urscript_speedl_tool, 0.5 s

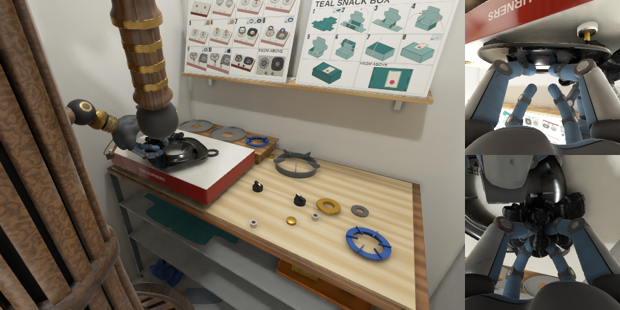R -314 404 959, 5 100 -7, -44 8 89, 16, tips 0 -21 176, 18 -2 175, -4 14 173, -21 -4 177. L -291 394 834, 67 61 42, -74 56 36, 39, tips 0 29 179, 30 0 179, 0 -30 179, -29 0 179. Base. Camera 1362, -1 47 88, 100 1 0

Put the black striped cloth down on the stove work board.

speedl(in_tool([-0.092, 0.013, 0.002, 0.00, 0.00, 0.00]), a=5) # right
rq_move(253) # right
set_thumb([0.000, 0.000, 0.000]) # right
set_index([0.000, 0.000, 0.000]) # right
set_middle([0.000, 0.000, 0.000]) # right
set_ring([0.000, 0.000, 0.000]) # right
speedl(in_tool([0.000, 0.000, -0.001, 0.00, 0.00, 0.00]), a=5) # left
rq_move(194) # left
set_thumb([0.000, 0.000, 0.000]) # left
set_index([0.003, -0.003, 0.000]) # left
set_middle([0.000, 0.000, 0.000]) # left
set_ring([0.000, 0.000, 0.000]) # left
set_base([0.000, 0.000, 0.000])
